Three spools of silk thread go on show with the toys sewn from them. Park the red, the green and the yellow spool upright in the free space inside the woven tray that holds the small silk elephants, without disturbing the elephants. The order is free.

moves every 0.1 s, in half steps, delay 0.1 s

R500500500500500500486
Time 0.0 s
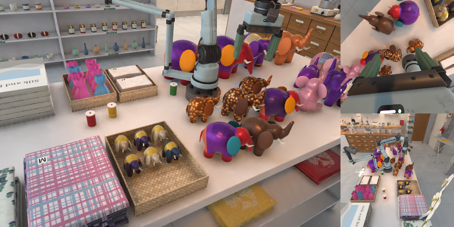C535 R566564427498600498400498497094

R487506501498504499500
R470516504496512499500
R448526508494522500500
R428534511491530502500
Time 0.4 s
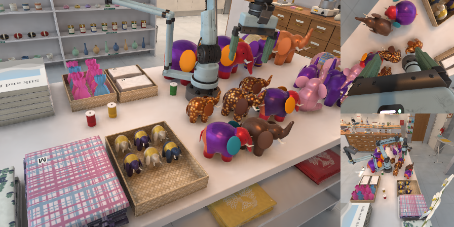C535 R563566427498600496400498501094

R420538511489532503500
R420538511489534503500
R420536511489534503500
R422534512488534505500
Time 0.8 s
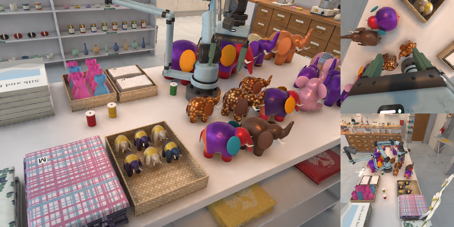C535 R547574429495599489403498525080

R425534510488534507500
R425536510488536507500
R425534510488534507500
R424534512490534508500
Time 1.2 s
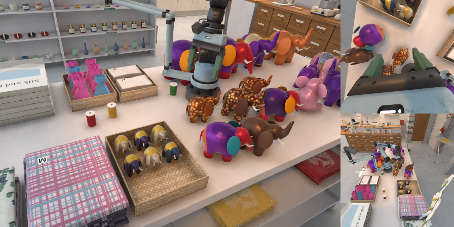C535 R528583432487597482415499553080

R420536511489534509500
R416536512489534511500
R413538513489534511500
R411540515490532512500
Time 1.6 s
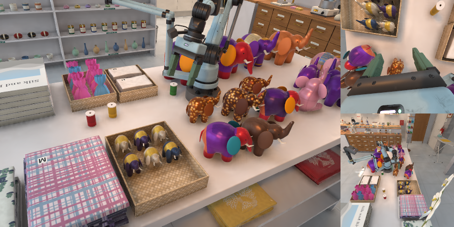C535 R510591435476595478431499573080

R405542515490532514500
R402542517489530516500
R400542518491528516500
R400544518492526514500
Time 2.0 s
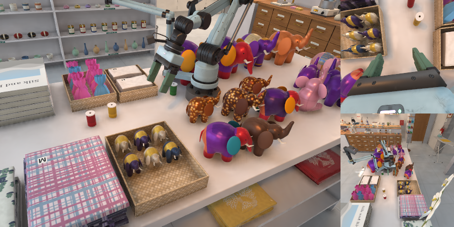C535 R492599438464590478448500585080

R402544517494524515500
R402544517496522515500
R411538513496516513500
R424532512495512509500
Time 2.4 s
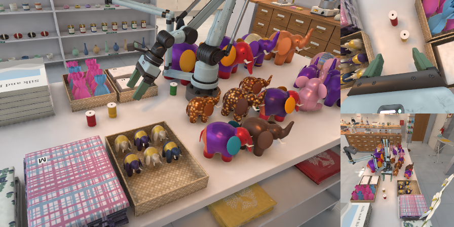C535 R471609442450585481465500594080

R440526508498510508500
R459520505498508506500
R476512504
R489504501
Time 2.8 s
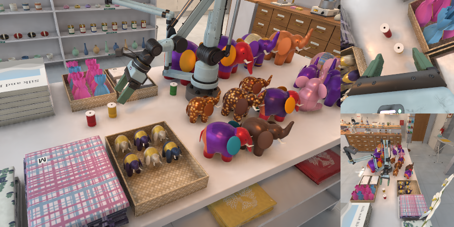C535 R457615444444581484473500596080

hold
hold
R500504500
R490518497
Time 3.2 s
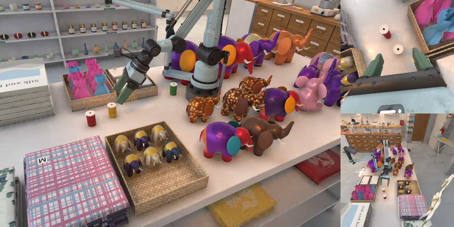C535 R456615444444581484473500596080

R478536496
R471546494
R471550494500502500500
R477542494
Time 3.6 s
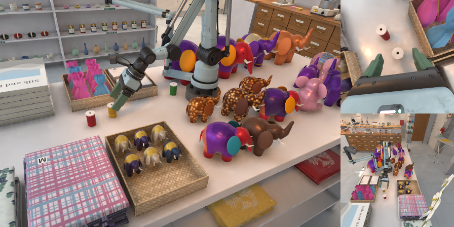C535 R451624443444581484473500596080

R483532495
R490516499
hold
R500500500
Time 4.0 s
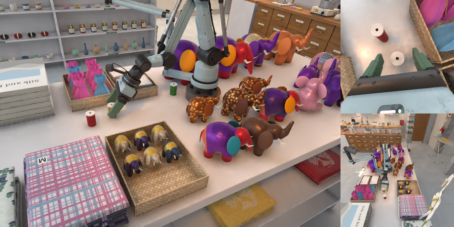C535 R448629443443581484473500596080

hold
R500500500500500500460
R500500500500500500460
R500500500500500500460
R500500500500500500460
R500500500500500500463
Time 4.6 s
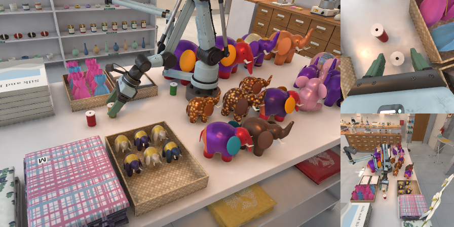C535 R448629442444581484473500596063

hold
hold
hold
R500496500
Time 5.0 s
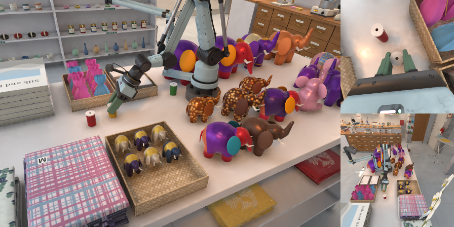C535 R448629443444581484473500596031

R500482500500500500493
R500464500
R500446500500500500504
R500436500
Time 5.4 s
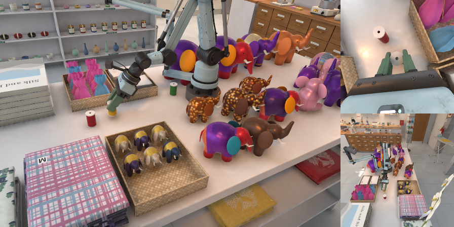C535 R448625442444581484473500596031

R500446500
R500460500
R500480500
R500494500
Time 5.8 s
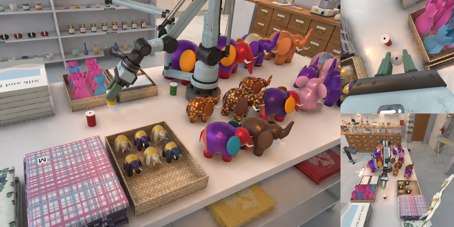C535 R448614442444581484473500596031

hold
hold
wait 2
R508496479500496500500
R518490457500492500500
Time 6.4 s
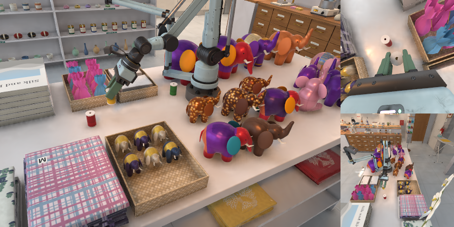C535 R448613442444581484473500596031

R529486433500488500500
R538482415500484500500
R542480408500484500500
R542480408500484500500
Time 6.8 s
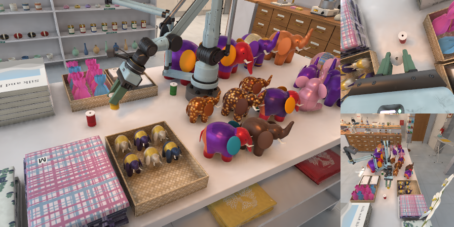C535 R455609426445581479464500593031

R541480405498486499500
R541480403498488499500
R543480406500490500500
R543480406500490500500
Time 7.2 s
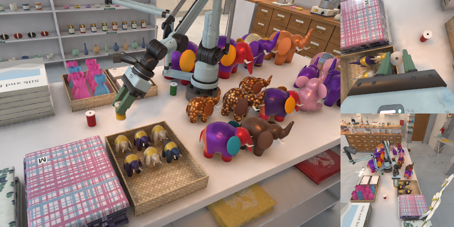C535 R463606408447581474456500590031

R540480407498490499500
R540480407498492499500
R542484408500492500500
R543488406500494500500
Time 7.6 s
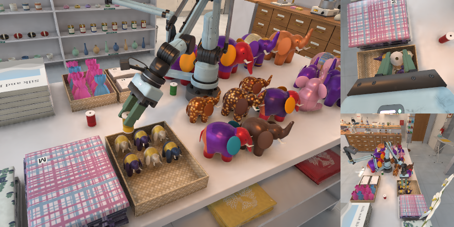C535 R472601388449581471450500587031

R541494405498494499500
R540502407498494499500
R541518410500494500500
R537536417499494502500
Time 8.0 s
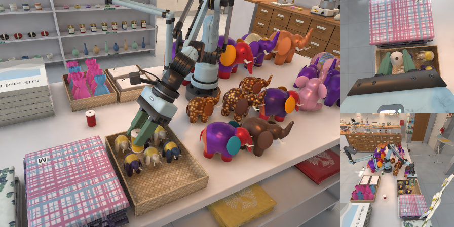C535 R483600365451581469446500584031

R529558433
R522574452498498499500
R511576474
R505570491
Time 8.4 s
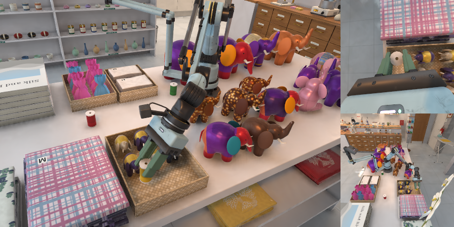C535 R488614352451581467444500583031

R502558499
R500546500
R499534502
R499524502
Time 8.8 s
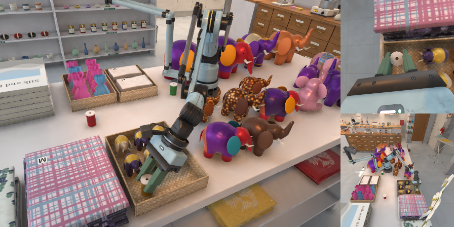C535 R489626351451581467444500583031

R500514500
hold
hold
hold
R500498500500498500512
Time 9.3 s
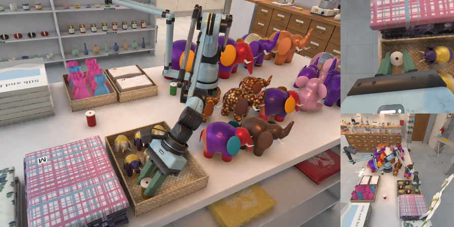C535 R489628351451581467444500583031

hold
hold
hold
hold
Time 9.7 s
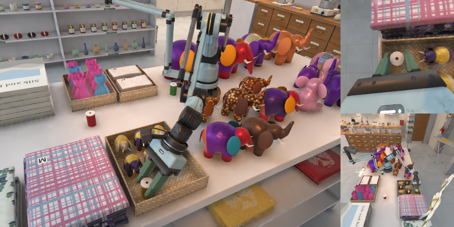C535 R489628351452581467443500582043

hold
R500490500
R500468500
R496442505
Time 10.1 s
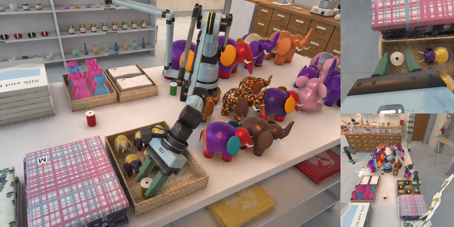C535 R489626351452581467443500582043

R492422512500502500500
R481420532499504502500
R466436557499504504500
R454458577497504503500
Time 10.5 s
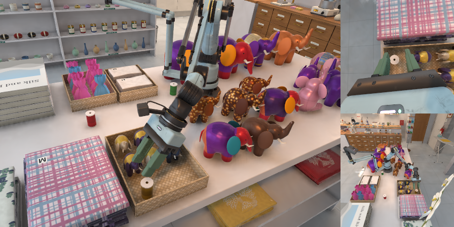C535 R487612355451581467445500583043

R449480586497506503500
R446494589499506504500
R446502591498506506500
R446508589496506505500
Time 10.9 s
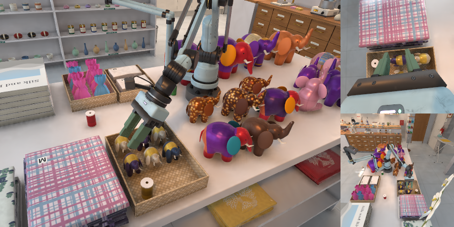C535 R476606373448579468448500585043

R446512589496508505500
R446514589498508506500
R448514589498508506500
R448514589499510504500
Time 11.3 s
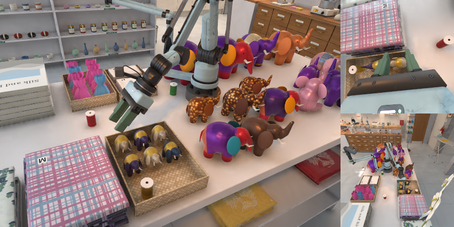C535 R463609395442575469453500588043

R446516591499510504500
R446516589498512506500
R448514589498512506500
R453512580499512504500
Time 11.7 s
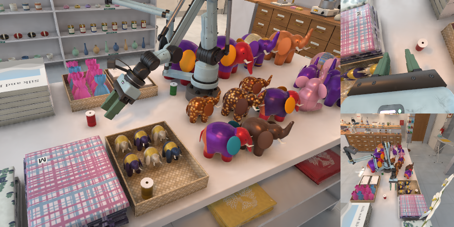C535 R452612412438573472459500591043

R460512570499512504500
R468510556499510502500
R477506539501508502500
R486502521
